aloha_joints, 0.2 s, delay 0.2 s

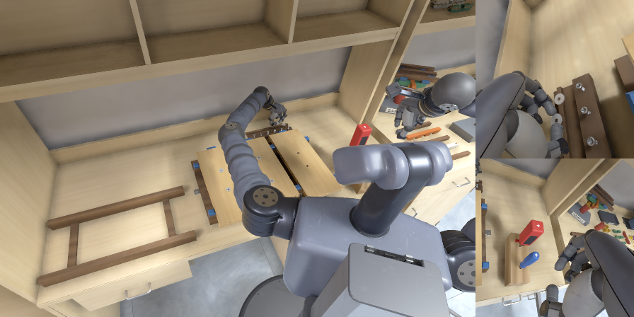R joints 146 35 -87 116 -70 95 -98, 360 -81 1135, 0 0 -100, 100 0 0, 10, tips 18 29 106, 18 65 108, 6 43 74, -10 40 66, -22 39 59. L joints 84 35 -87 45 107 -54 -36, 731 288 788, 0 0 -100, -78 63 0, 4, tips 18 -32 107, 18 -60 108, 6 -44 65, -10 -41 58, -22 -40 53. Torso joints 534. Base. Camera -314 183 1624, 66 19 -72, 28 -96 1
[1.463, 0.613, -1.514, 0.789, 1.871, -0.949, -0.631, 0.04, 0.018, -0.032, 0.107, 0.018, -0.060, 0.108, 0.006, -0.044, 0.065, -0.010, -0.041, 0.058, -0.022, -0.040, 0.053, 2.543, 0.619, -1.526, 2.033, -1.229, 1.655, -1.705, 0.11, 0.018, 0.029, 0.106, 0.018, 0.065, 0.108, 0.006, 0.043, 0.074, -0.010, 0.040, 0.066, -0.022, 0.039, 0.059, 0.534, 0.000, 0.000, 0.000]

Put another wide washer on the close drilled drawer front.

[1.549, 0.752, -1.562, 1.112, 1.861, -0.976, -0.522, 0.01, 0.018, -0.035, 0.105, 0.019, -0.056, 0.106, 0.006, -0.044, 0.067, -0.010, -0.042, 0.060, -0.022, -0.041, 0.054, 2.543, 0.619, -1.526, 2.036, -1.229, 1.654, -1.702, 0.10, 0.017, 0.029, 0.106, 0.018, 0.065, 0.108, 0.006, 0.043, 0.074, -0.010, 0.040, 0.066, -0.021, 0.039, 0.059, 0.535, 0.000, 0.000, 0.000]
